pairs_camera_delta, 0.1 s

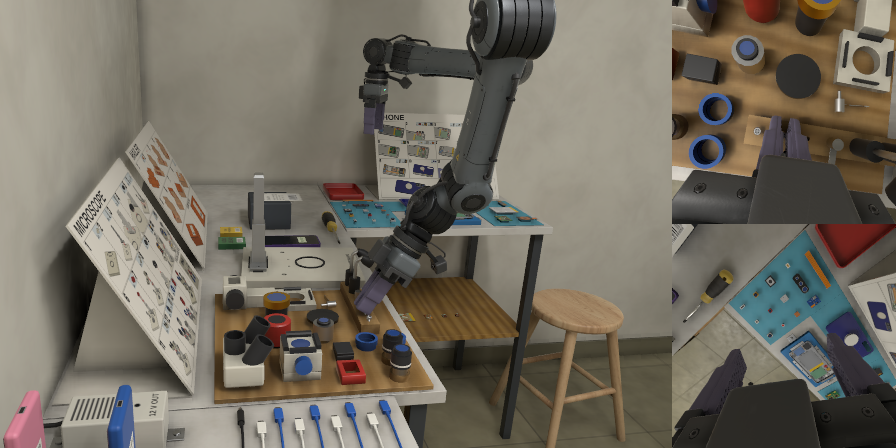R 107 -275 1697, -5 95 30, 31 -28 91, 94. L 52 145 1082, -56 81 16, -19 -31 93, 8. Base. Camera 515, 5 -95 -31

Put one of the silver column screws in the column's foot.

L: position x=+0 y=-9 z=-1 grip=-8 | base forward=+0 left=+0 turn_left=+0.0
